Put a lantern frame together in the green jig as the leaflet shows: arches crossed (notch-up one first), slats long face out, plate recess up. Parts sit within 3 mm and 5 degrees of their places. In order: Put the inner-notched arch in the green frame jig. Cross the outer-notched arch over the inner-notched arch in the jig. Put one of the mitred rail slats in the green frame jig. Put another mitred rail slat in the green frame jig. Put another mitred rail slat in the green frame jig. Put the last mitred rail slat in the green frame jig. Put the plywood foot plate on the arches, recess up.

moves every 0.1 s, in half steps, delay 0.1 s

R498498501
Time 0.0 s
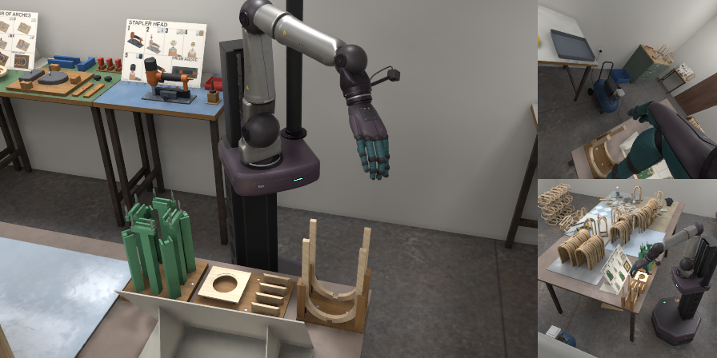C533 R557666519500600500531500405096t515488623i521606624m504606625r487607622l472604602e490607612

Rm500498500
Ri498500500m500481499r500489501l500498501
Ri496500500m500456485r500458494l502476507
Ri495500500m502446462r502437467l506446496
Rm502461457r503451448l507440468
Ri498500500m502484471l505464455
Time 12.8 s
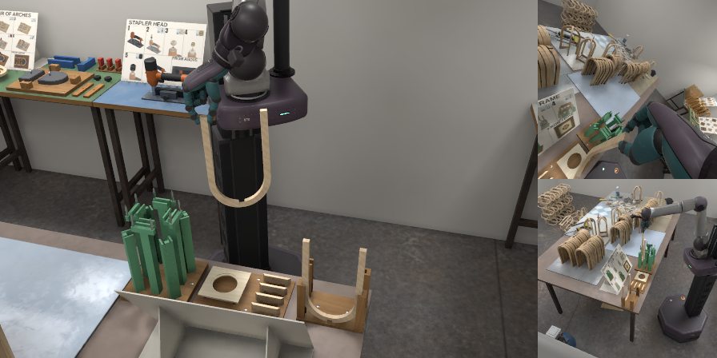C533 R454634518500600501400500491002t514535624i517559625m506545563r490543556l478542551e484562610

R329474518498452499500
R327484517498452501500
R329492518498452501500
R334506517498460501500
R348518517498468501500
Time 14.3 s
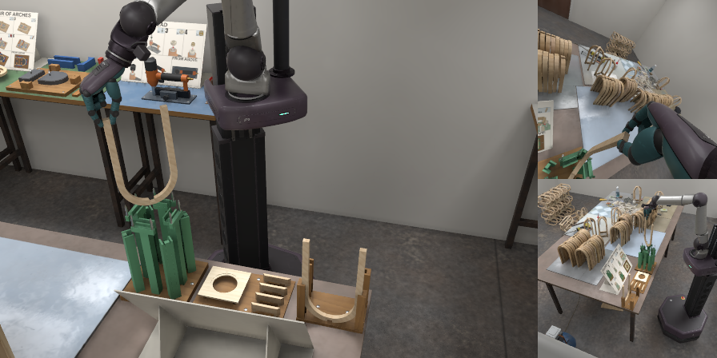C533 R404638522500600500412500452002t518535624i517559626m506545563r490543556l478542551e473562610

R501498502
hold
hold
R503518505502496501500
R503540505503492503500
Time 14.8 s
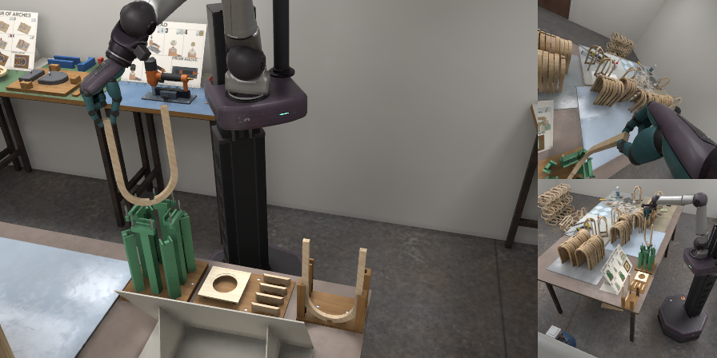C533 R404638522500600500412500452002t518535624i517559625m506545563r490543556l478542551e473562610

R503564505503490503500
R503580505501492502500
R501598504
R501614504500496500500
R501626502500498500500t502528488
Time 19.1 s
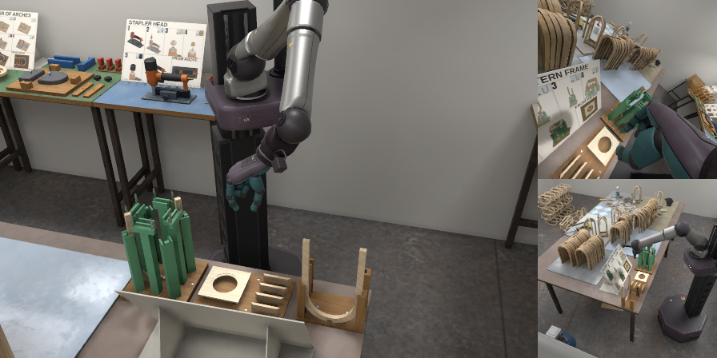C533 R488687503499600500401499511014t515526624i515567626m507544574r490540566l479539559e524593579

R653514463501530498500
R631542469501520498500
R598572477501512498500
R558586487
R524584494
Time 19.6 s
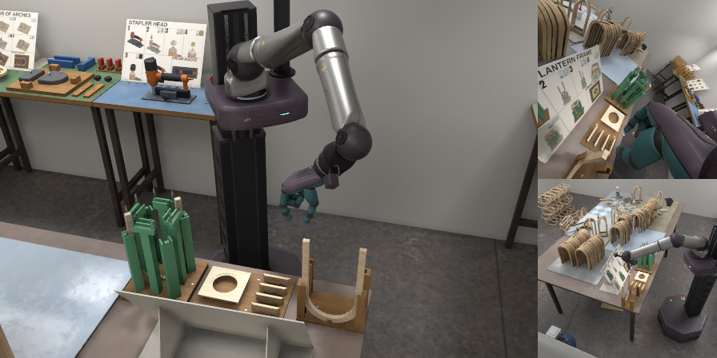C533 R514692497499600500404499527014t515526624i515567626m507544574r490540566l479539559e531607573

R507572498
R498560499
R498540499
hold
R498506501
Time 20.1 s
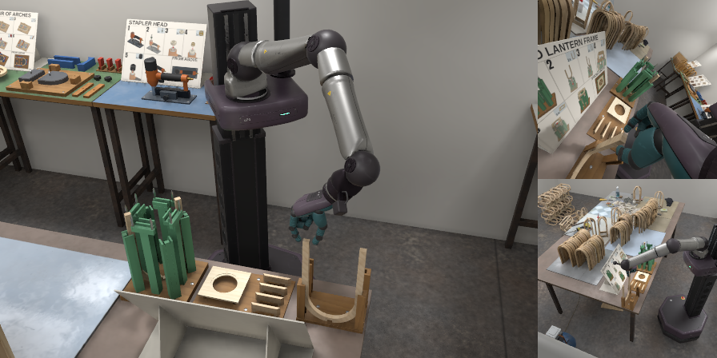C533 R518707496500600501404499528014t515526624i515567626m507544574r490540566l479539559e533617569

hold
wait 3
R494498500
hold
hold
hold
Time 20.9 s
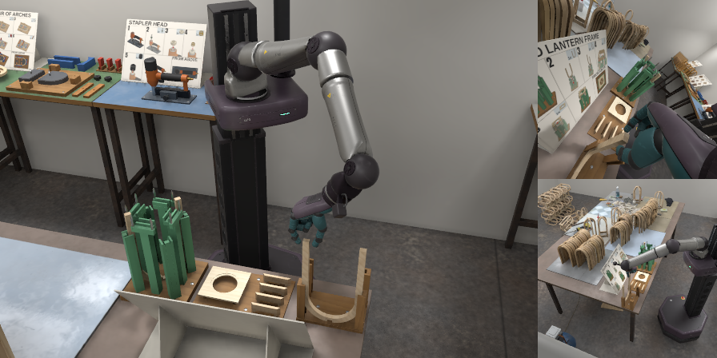C533 R518707496500600500404500528014t515526624i515567626m507544574r490540566l479539559e532617569

hold
Rt499505500i500493500
R496500501
R496502501t500505500i501493499
Rt500504500i501493499
R498504501t500504500i501494500
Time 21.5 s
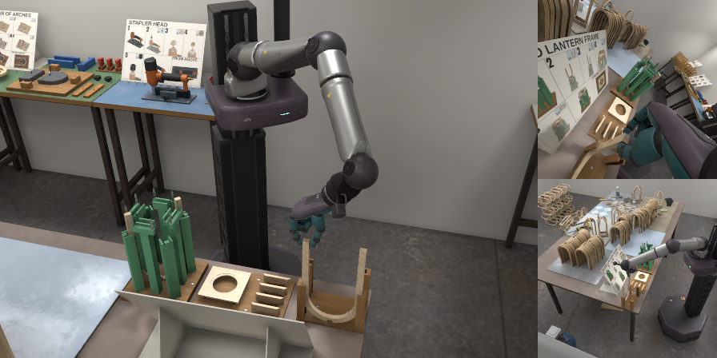C533 R517708496500600500404500528006t515531624i516560626m507544574r490540566l479539559e532617569

Rt501506498i501494498
Rt502517494i503484493m500500497r500500497l500501498
R498496501t503527489i505475487l501500497
R497478503t503528488i505473487m500500497r500500497l501500497
R497456503t503528488i505473487m500500497r500500497l501500498
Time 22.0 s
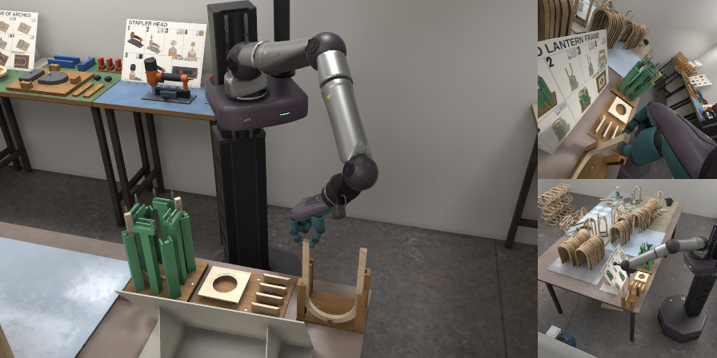C533 R518708496500600500404500528003t515533624i516557625m507544572r490540564l479539557e532617569

R498422501m500500497r500500497l500500498
R498390501m500500497r500500497l500500498
R498360501m500500497r500500497l500500498
R496342501
R490334506m500500497r500501498l500501498
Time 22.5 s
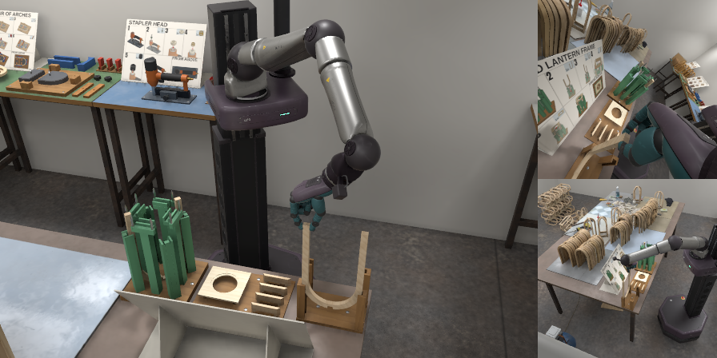C533 R517689496500600500404500528003t515533624i516558625m507544567r490540559l479539554e530606573

R478334513
R452344524m500500497r500501498
R424358537
R395384552t504527488m500501498r499501499l500501499
R373406563
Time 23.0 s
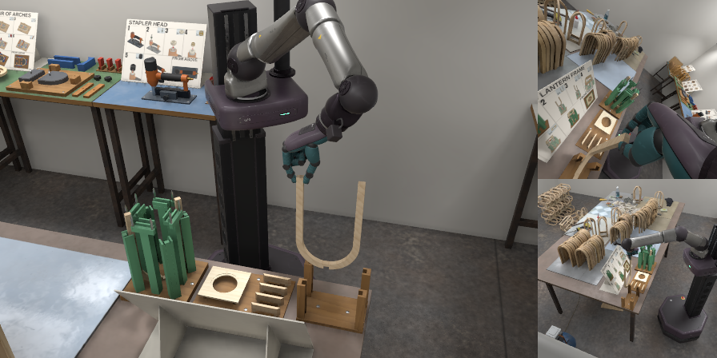C533 R510658499500600500404500528003t514533624i516558625m507544563r490541557l479540552e523590582

R363426570500504500500
R356434573500512500500r500502499
R354440572500524500500
R352440572500536500500
R354442572500544500500
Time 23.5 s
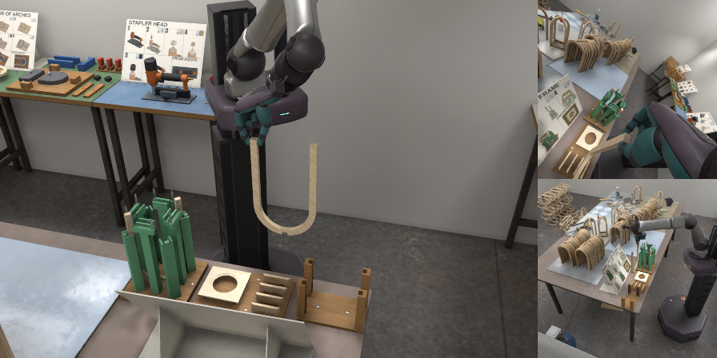C533 R482643512500600500406500535003t515533624i516558625m507545562r490543556l478541551e512575593

R353442574502548501500
R353446576502548501500
R349454575502548501500
R347464574500548500500
R347474574500550500500
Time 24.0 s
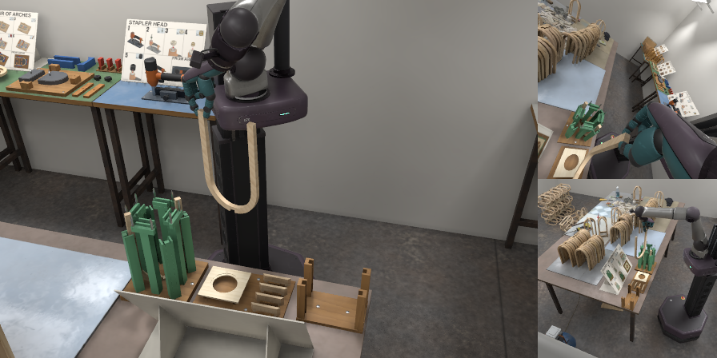C533 R452633527500600500423500563003t515533624i516558625m507545562r490543556l478541551e503571594

R345484576499550502500
R347494574501548502500
R352506572502540501500
R364520567500530500500t505527488l500501500
R397536551500518500500
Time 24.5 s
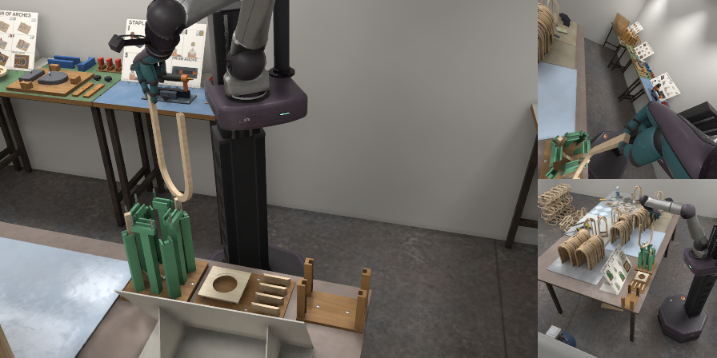C533 R422631540500600501447500585003t515533624i516558625m507545562r490543556l478541551e492573587

R434544536
R470536519
R489520509
hold
hold
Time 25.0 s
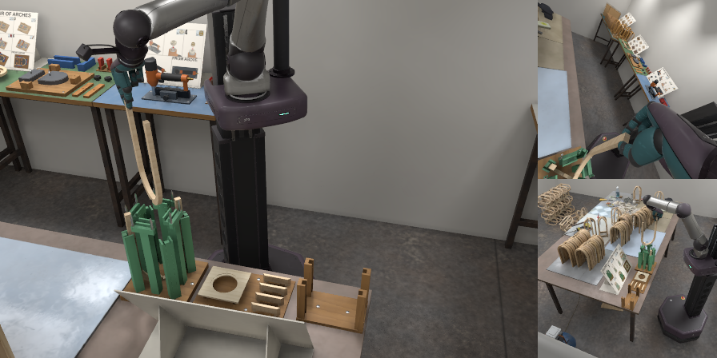C533 R411638546500600501452500588003t515533624i516558625m507545562r490543556l478542551e489574584

hold
hold
hold
hold
R501498502
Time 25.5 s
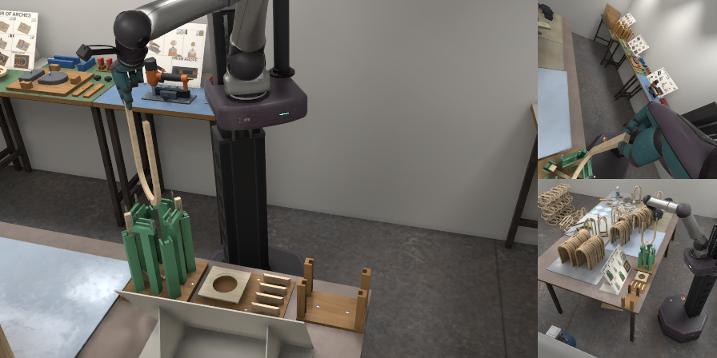C533 R411638546500600501452499588003t515533624i516558625m507545562r490543556l478542551e489574584

hold
hold
R501520502499502502500e499500498
R501546502499504502500
R501578502
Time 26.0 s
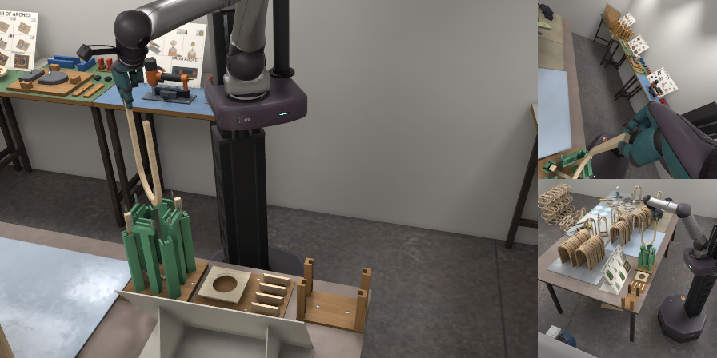C533 R411638546500600501452499588003t515533624i516558625m507545562r490543556l478542551e489574584

R501600502500504500500
R499614504
R499622504
R499624504
R501624502
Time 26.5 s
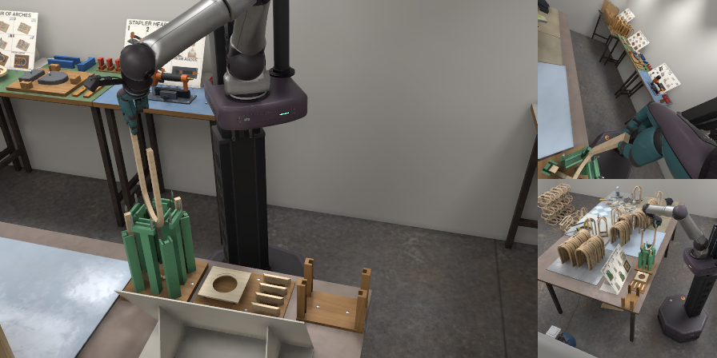C533 R411660546500600501454499589003t515533624i516558625m507545562r490543556l478542551e490580576

R501624502
R501624504
R499624504
R499622504
R499612502
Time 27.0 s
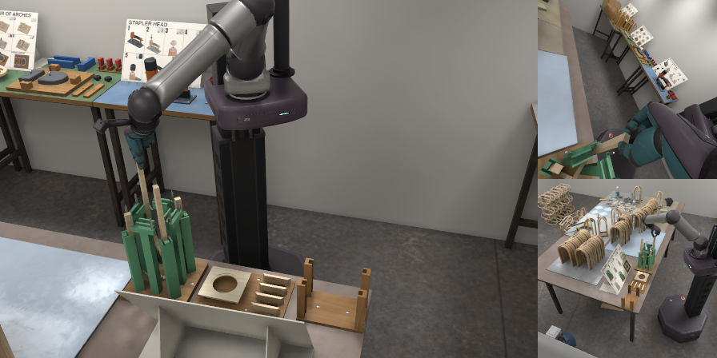C533 R411686546499600501454499589003t515533624i516558625m507545562r490543556l478542551e488591565

R501598504
R501576504
R501554504
R499540502
R499532502
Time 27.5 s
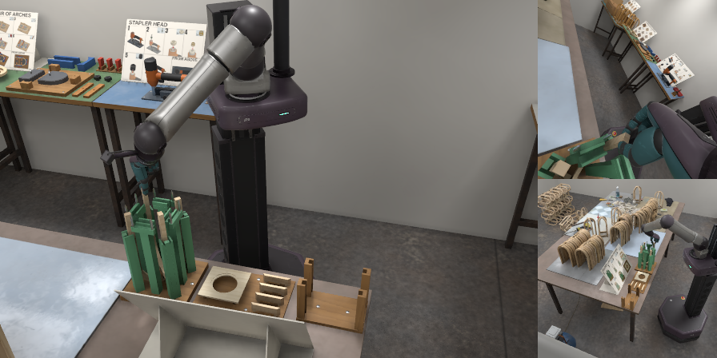C533 R411702546499600501454499589003t515533624i516558625m507545562r490543556l478542551e487598559

hold
R501510502
hold
hold
hold
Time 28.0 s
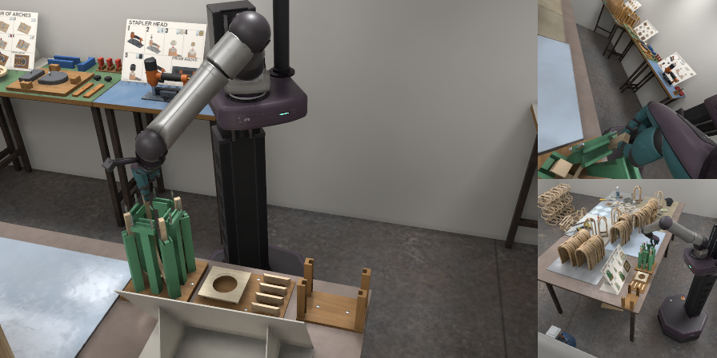C533 R411706546499600501454499589003t515533624i516558625m507545562r490543556l478542551e487601558

Rt503521493i503478491
R499498502t501507498i501492497
R499496502t499499500i498501500
R498494499t498497500i496503500
R499482502t500496500i499505500
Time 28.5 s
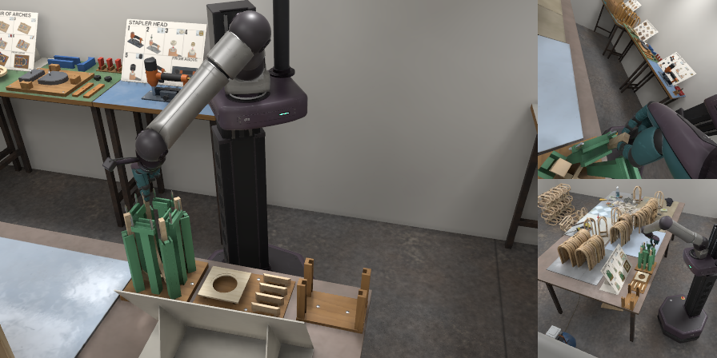C533 R411706546499600501454499589007t515531624i517560626m507545562r490543556l478542551e487600558

R499466502t500494500i498508499m500499505r500498504l501498503e500478515
R499448502t500496500i498506499m500498507r500499504l500499503e502468521
R499436502i499503500m499499508r500498506l500499504e503462526
R499436502m499500506r500500504l500499502
R501444502m500500504r500500503l500500502
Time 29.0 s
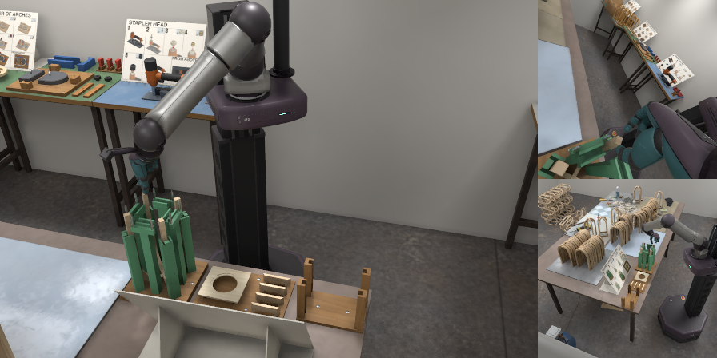C533 R411697546499600501454499589014t515526624i515568625m506543571r490541562l478540555e487594562

R501462502r500500502l501498503
Rm500500502r500500502
Rr500500502l501499503
R499498502r500500502
Rr500499501
hold
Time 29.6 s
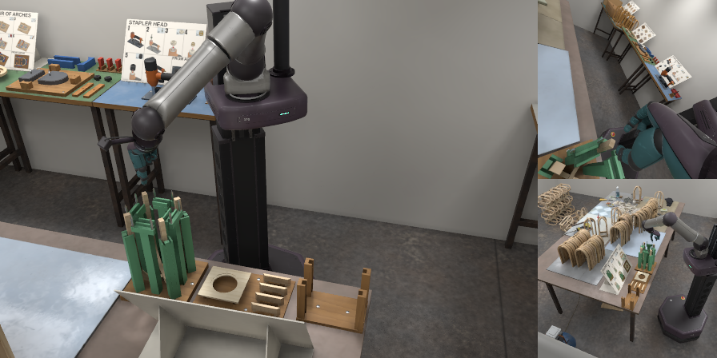C533 R411692546499600501454499589015t515526624i516568626m506543574r490540566l479539560e488592564

Rt500499501i500502501m500500501
Rt499491502i500511502m499501509
Rt499478502i503523502m498514535
Rt500469499i506530498m498537546
Rt501472497i504523497m499557536
Ri505515497m502542515
Rt500493498m502524501
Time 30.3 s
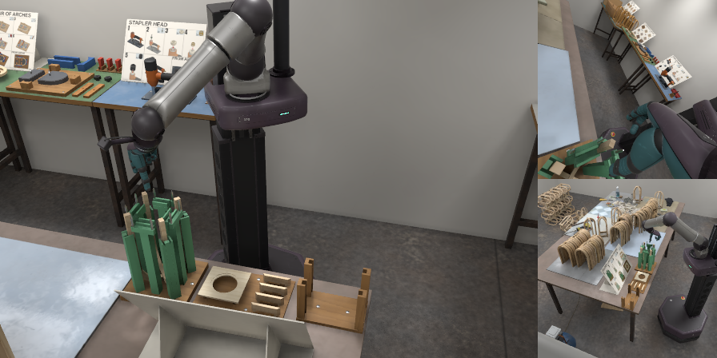C533 R411692546499600501454499589089t515492624i520602625m504589625r490540566l479539560e488592564

Rm502511499
hold
Rt500506501i501496500m500495500
R516498494500498500500t500517502i500488501m500487501
R538498483500494500500t500516501m500487500
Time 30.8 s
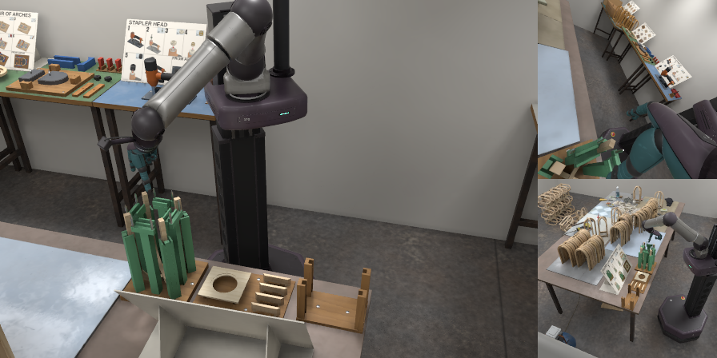C533 R411692546499600501454499589094t515492624i524600626m506601625r490540566l479539560e488592564

R569496467500478500500t500512500i500493499m500488500
R595496455500460500500t500510500i500493499m500488500
R609494449500440500500t500513500i500490500m500488500
R611494449500426500500t500512500i500489500m500488500
R609494451500420500500t500510500i500489500m500488500
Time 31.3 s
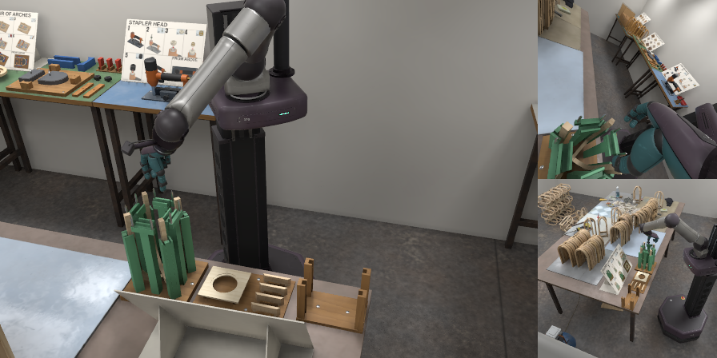C533 R427691538499600501435499576052t515515625i523584626m506580625r490540566l479539560e501588570

R607496450500416500500t500509500i500489500m500488500
R605500450500416500500t500509500i500488500m500489500
R603506447500416500500t500508500i500488500m500495500
R602516447500416500500t500504500i500493500m500497500
R600526446500416500500t500502499i500498499m500498499e532490534
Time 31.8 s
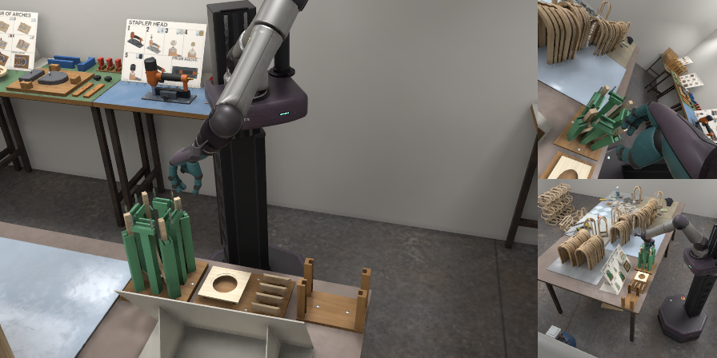C533 R448691528499600501404499527022t515528625i523566626m506565625r490540566l479539560e512583581

R595538447500414500500t500508498i500496499m500495499r500500499l500500499
R589550448501414498500t500502500i500498500m500499500r500500501l500501500
R583562448499414498500t500505498i500496499m500498499r500500499l500500499
R576570450499416498500t500497501i500501501m500502501r500500501l500500501
R571578451499416498500
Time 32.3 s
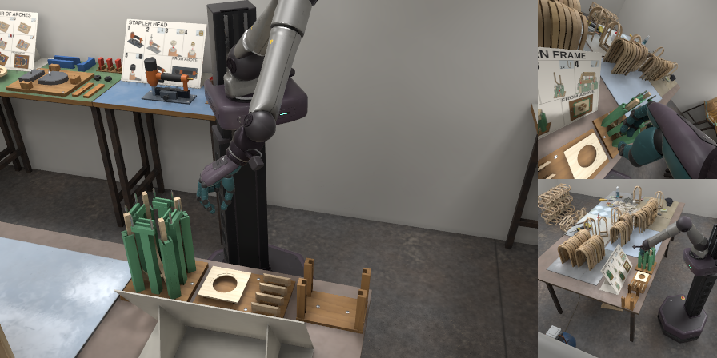C533 R467701517499600501405499468012t515534623i523561625m506561624r490540565l479539559e518585583

R567580452500416500500i500502500m500502501
R563584453500416500500
R563586453501416498500
R561594452499416498500
R558604454499420498500
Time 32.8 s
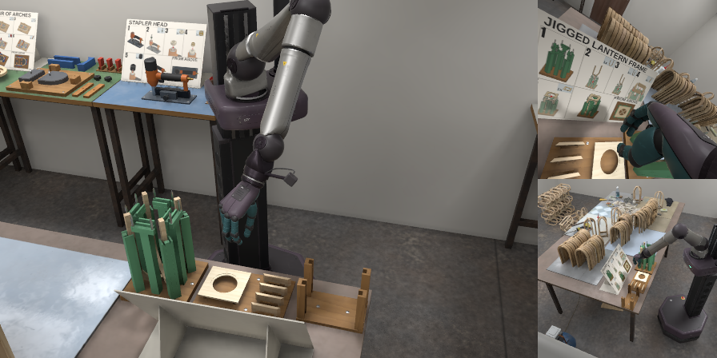C533 R481717507499600501439500421018t515530625i523563625m506563626r490540566l479539560e525597575

R550622460499436498500e553636450
R542638466499456498500
R529650477498476499500
R514650485498490499500
R504632495
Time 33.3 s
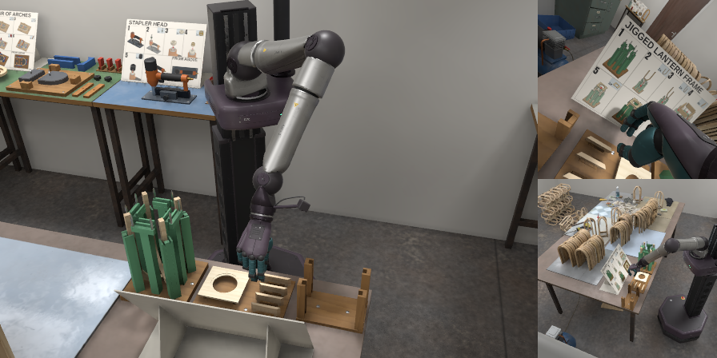C533 R491743500499600501472501404018t515530625i523563625m506563626r490540566l479539560e534626567

R498608499e517618492
R496582501e513592499
R498562501
R498540501
R498522501
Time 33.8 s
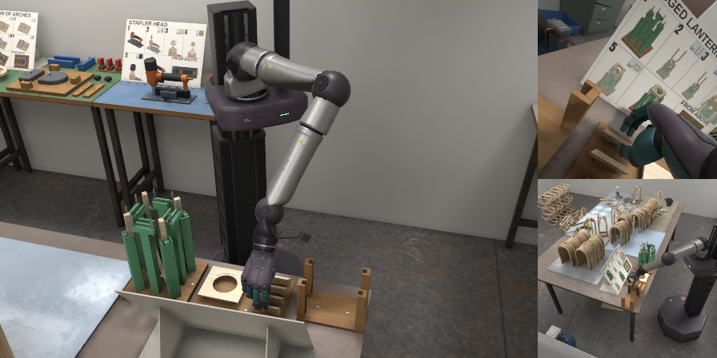C533 R492763499500600500472500404018t515530625i523563625m506563626r490540566l479539560e537644566

hold
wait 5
R498498499
hold
hold
hold
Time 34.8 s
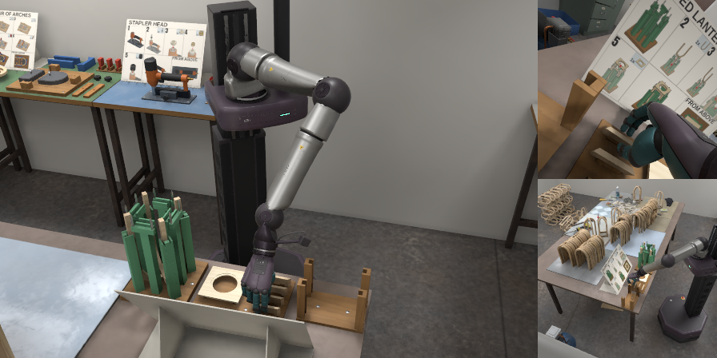C533 R491765499500600500472500404018t515530625i523563625m506563626r490540566l479539560e537646566

Rt500505500i500498501m500496500
R500498500t500506500i500496501m500495500
R501500498t500506500i500495500m500494500
R501502498501498498500t500505500i500493500m500494500
R500500500t500505500i500493500m500494500
R498496501t500500499i500493499m500499499
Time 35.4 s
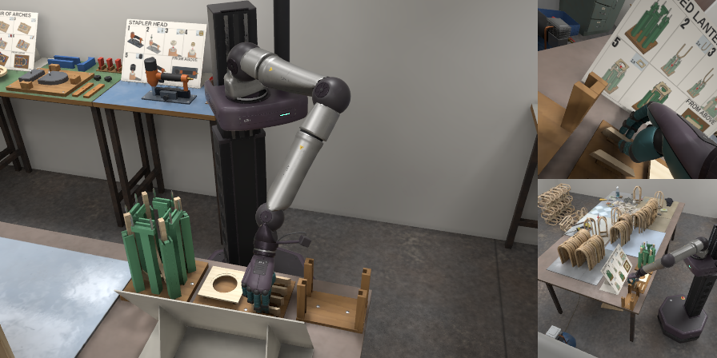C533 R492765498500600500472500404006t515536625i524557626m506557626r490540566l479539560e536646565

R498480501t500505498i500497498m500498498r500500499
R498458501t501512496i499497498m499496497r500500498l500500498
R497422503t502518494i498495497m499493497r500500497l501500497e500428506
R495390505i498493497r500500497e495392511
R485360508500496500500r500500497l501501497e480364513
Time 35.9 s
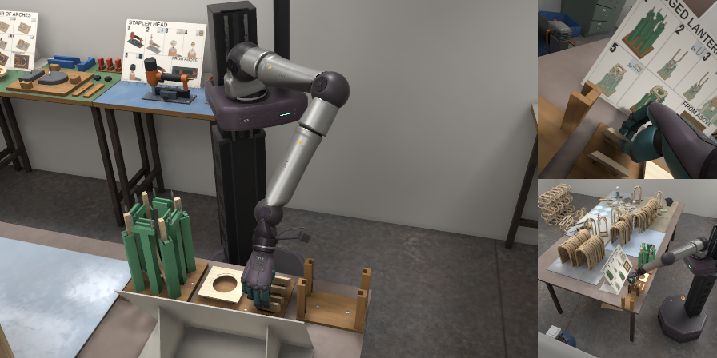C533 R492759499500600500473500404003t515537624i524556626m506556625r490540564l479539558e536640566

R473346515500488500500r500500497e459346514
R454340525500470500500r500500497l500500498
R439344533500452500500r500500497l500500498
R426350542499436498500e406366510
R417354548499428498500r500501497l500501498e395380511
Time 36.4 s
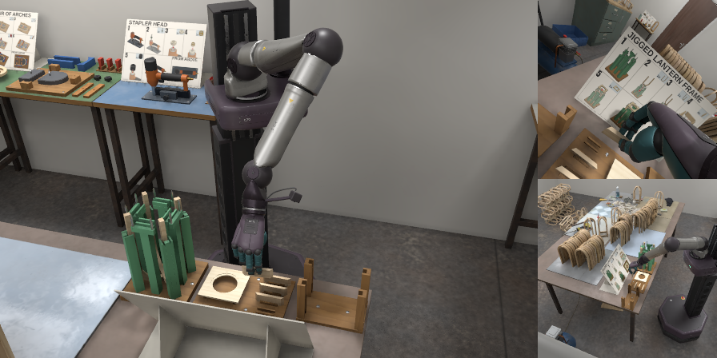C533 R485727502500600500490500401003t515538624i524556625m506556625r490540559l479540554e525606569

R412358551499424496500e393396512
R407360551501424498500
R400366556501424498500r500501499l500501498
R391376559501424498500
R374398561501424498500
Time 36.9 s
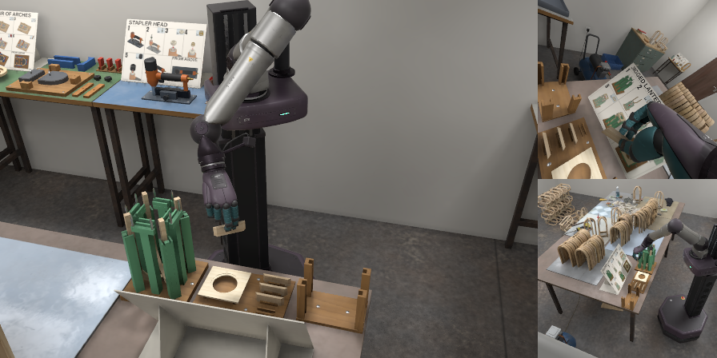C533 R467699511501600499540498408003t515538624i524556625m506556625r490541557l478541551e504588572

R358422563501422498500t501515495r499501499
R346452564501422498500
R338476564499422498500
R334492562499424498500
R334502562499428498500
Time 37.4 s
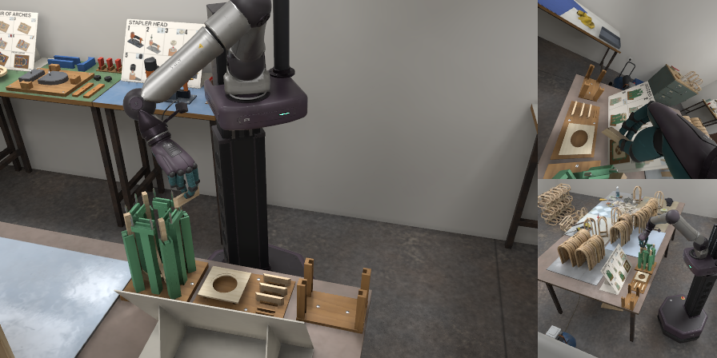C533 R438686523502600499581497442003t515538624i524556625m506556625r490542556l478542551e478591564

R342512561499442498500
R356522556499460498500
R395538544500476500500
R434546528
R469538514
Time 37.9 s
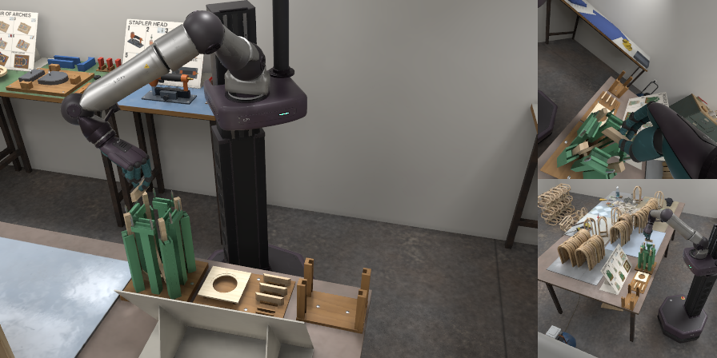C533 R410690533504600499596496472003t515538624i524556625m506556625r490542556l478542551e455604560

hold
hold
hold
R501500502
hold
hold
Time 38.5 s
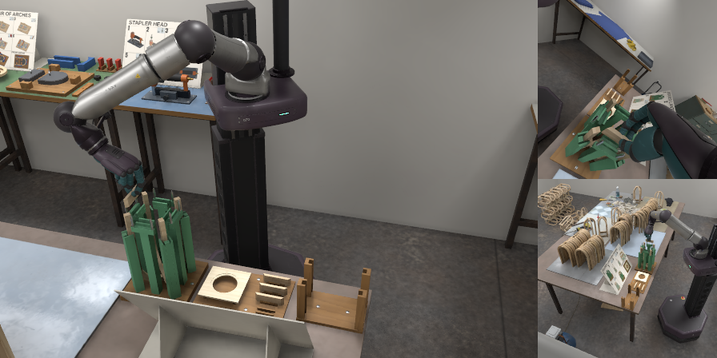C533 R407694534503600499596497473003t515538624i524556625m506556625r490542556l478542551e453606559

hold
R505498504
hold
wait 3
R501506504
R503512505498500501500
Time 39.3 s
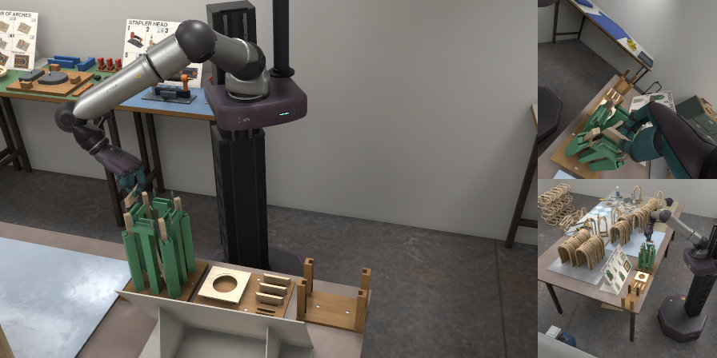C533 R408694534503600499596497473003t515538624i524556625m506556625r490542556l478542551e454605559

R503522505
R503526503
R504528501
R506526502499500502500
R506524502
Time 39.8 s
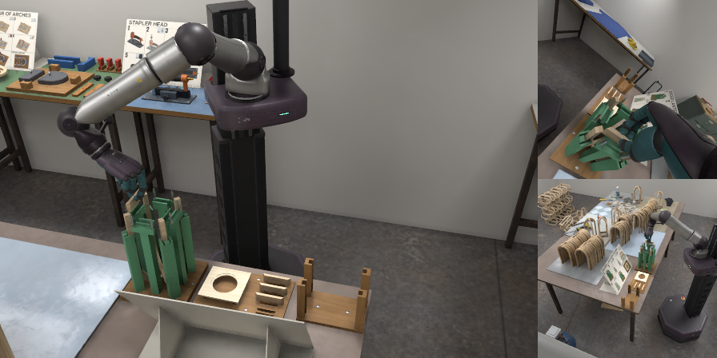C533 R408699534503600498596497473003t515538624i524556625m506556625r490542556l478542551e454608558

R506524502
R501522502
R501520502
hold
R501506502
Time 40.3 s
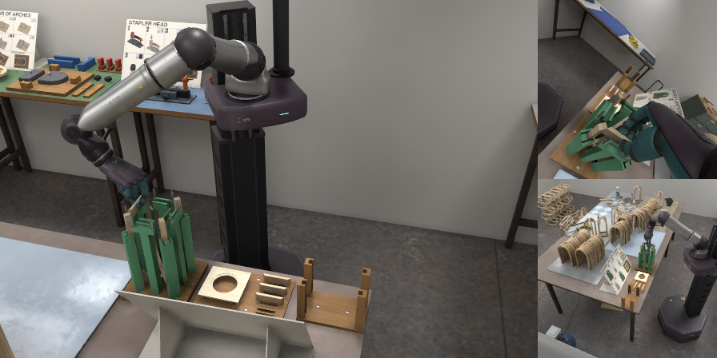C533 R408704534502600498596498473003t515538624i524556625m506556625r490542556l478542551e453610557

hold
hold
hold
R501498502t501511496i499494498m500494497r500501500
R501496502t500504499i500498499m500498499r500501500
R501494502t500499500i500501500m500501500r500499500
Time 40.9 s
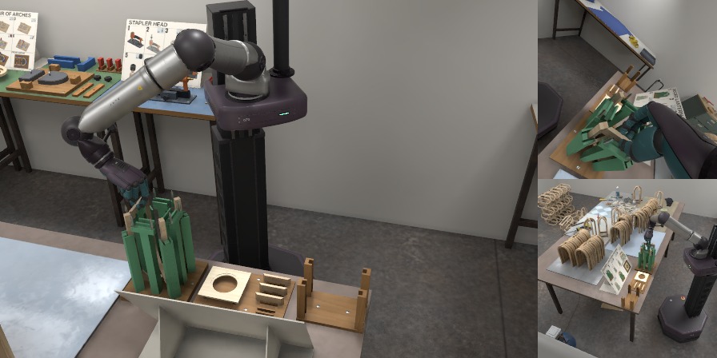C533 R408704534502600498596498473004t515537624i524556625m506556625r490543556l478542551e453610557

R501490502t500497500i500503500m500503500r500499500
R501476502t500495500i500505500m500505500
R506456502t500494500i500506500m500506500r500499504l500499503
R523434500500498500500
R550422499500494500500t500498500r500499507l501498506
